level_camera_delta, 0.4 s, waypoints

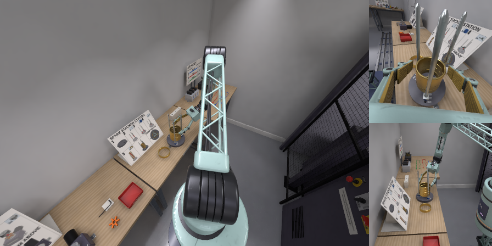R -67 823 782, -76 50 -42, -49 -1 87, 122. Camera 987, 0 70 72, 100 0 0

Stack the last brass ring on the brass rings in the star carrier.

R538418510500451499500
